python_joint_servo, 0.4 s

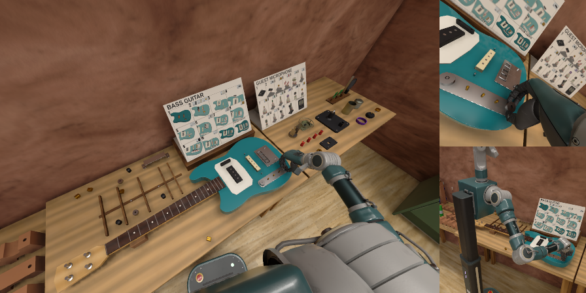R joints -19 43 16 92 60 -49 -24, 408 -450 76, 0 1 -100, 99 13 0, 16, tips 14 32 124, 24 63 125, 6 63 124, -10 43 56, -22 42 51. Torso joints 857. Base. Head -17 53. Camera 122 -28 771, 58 -18 -80, -30 -95 0
arm.servo_j([-0.336, 0.759, 0.286, 1.605, 1.053, -0.857, -0.414])
arm.gripper.move(0.016)
arm.move_thumb(0.014, 0.032, 0.124)
arm.move_index(0.024, 0.063, 0.125)
arm.move_middle(0.006, 0.063, 0.124)
arm.move_ring(-0.010, 0.043, 0.056)
arm.move_little(-0.022, 0.042, 0.051)
torso.move(0.857)
base.move(0.000, 0.000, 0.000)
head.move(-0.301, 0.921)

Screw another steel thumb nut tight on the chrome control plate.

arm.servo_j([-0.204, 0.384, 0.380, 1.782, 0.151, -1.134, 0.481])
arm.gripper.move(0.001)
arm.move_thumb(0.017, 0.046, 0.120)
arm.move_index(0.023, 0.056, 0.123)
arm.move_middle(0.006, 0.056, 0.121)
arm.move_ring(-0.010, 0.044, 0.056)
head.move(-0.303, 0.921)
